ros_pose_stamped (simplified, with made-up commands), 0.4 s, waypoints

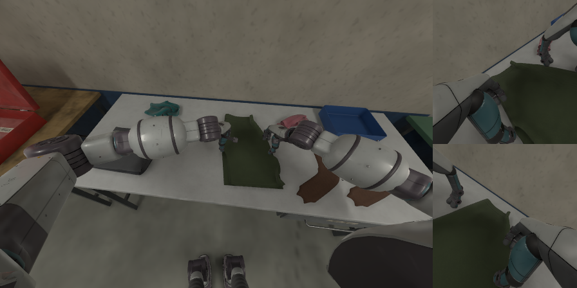R 569 -326 863, 1 7 -100, 100 -5 0, 69, tips 21 13 154, 30 103 155, 6 103 155. L 600 -94 874, -2 -8 -100, -93 37 -1, 70, tips 21 -13 153, 30 -103 154, 6 -103 154. Base. Head -6 54. Camera 157 -7 1485, 58 -6 -81, -10 -100 0
right_pose: {position: {x: 0.5689, y: -0.3256, z: 0.8630}, orientation: {x: -0.723, y: -0.690, z: -0.029, w: 0.024}}
right_gripper: {position: 0.0693}
right_thumb: {thumb_x: 0.0214, thumb_y: 0.0134, thumb_z: 0.1537}
right_index: {index_x: 0.0298, index_y: 0.1032, index_z: 0.1546}
right_middle: {middle_x: 0.0056, middle_y: 0.1029, middle_z: 0.1547}
left_pose: {position: {x: 0.6002, y: -0.0940, z: 0.8744}, orientation: {x: 0.563, y: -0.826, z: 0.029, w: 0.030}}
left_gripper: {position: 0.0696}
left_thumb: {thumb_x: 0.0209, thumb_y: -0.0127, thumb_z: 0.1534}
left_index: {index_x: 0.0301, index_y: -0.1026, index_z: 0.1543}
left_middle: {middle_x: 0.0059, middle_y: -0.1029, middle_z: 0.1543}
base: {forward: 0.0000, left: 0.0000, turn_left: 0.000}
head: {pan: -0.100, tilt: 0.951}

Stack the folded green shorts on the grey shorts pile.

right_pose: {position: {x: 0.5681, y: -0.3088, z: 0.8311}, orientation: {x: -0.722, y: -0.690, z: -0.033, w: 0.028}}
right_gripper: {position: 0.0698}
right_thumb: {thumb_x: 0.0215, thumb_y: 0.0130, thumb_z: 0.1537}
right_index: {index_x: 0.0298, index_y: 0.1035, index_z: 0.1546}
right_middle: {middle_x: 0.0056, middle_y: 0.1028, middle_z: 0.1547}
left_pose: {position: {x: 0.6037, y: -0.1190, z: 0.8410}, orientation: {x: 0.585, y: -0.810, z: 0.033, w: 0.028}}
left_gripper: {position: 0.0701}
left_thumb: {thumb_x: 0.0211, thumb_y: -0.0125, thumb_z: 0.1534}
left_index: {index_x: 0.0301, index_y: -0.1023, index_z: 0.1543}
left_middle: {middle_x: 0.0060, middle_y: -0.1031, middle_z: 0.1543}
base: {forward: 0.0001, left: -0.0001, turn_left: 0.000}
head: {pan: -0.097, tilt: 0.949}
